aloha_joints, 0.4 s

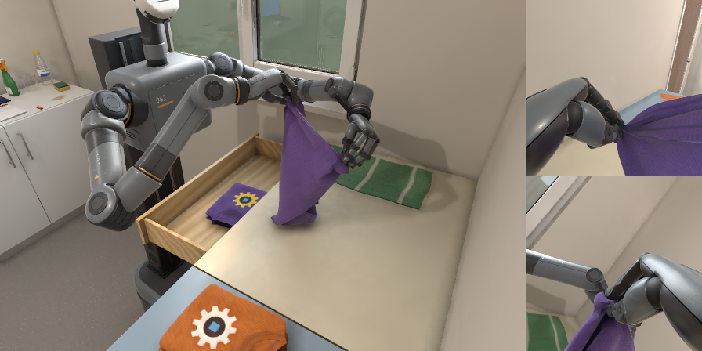R joints 46 42 -27 135 54 -49 25, 489 67 564, 34 63 -70, 33 61 72, 0, tips 14 38 123, 24 50 125, 6 52 125, -13 47 121. L joints 49 53 -29 96 97 -47 20, 664 80 436, -7 -73 -68, -88 37 -30, 0, tips 15 -40 124, 24 -52 125, 6 -51 125, -13 -47 121. Torso joints 602. Base. Camera 957 -645 911, -51 65 -57, 80 61 -2
[0.849, 0.923, -0.504, 1.677, 1.695, -0.829, 0.341, 0.00, 0.015, -0.040, 0.124, 0.024, -0.052, 0.125, 0.006, -0.051, 0.125, -0.013, -0.047, 0.121, 0.806, 0.728, -0.463, 2.349, 0.937, -0.856, 0.430, 0.00, 0.014, 0.038, 0.123, 0.024, 0.050, 0.125, 0.006, 0.052, 0.125, -0.013, 0.047, 0.121, 0.602, 0.000, 0.000, 0.000]

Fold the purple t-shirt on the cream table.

[0.960, 0.926, -0.540, 1.631, 1.646, -0.856, 0.255, 0.00, 0.023, -0.079, 0.102, 0.022, -0.026, 0.112, 0.006, -0.039, 0.118, -0.012, -0.047, 0.121, 0.805, 0.727, -0.463, 2.350, 0.935, -0.856, 0.431, 0.00, 0.023, 0.077, 0.102, 0.022, 0.025, 0.111, 0.006, 0.039, 0.118, -0.013, 0.047, 0.121, 0.603, 0.000, 0.000, 0.000]
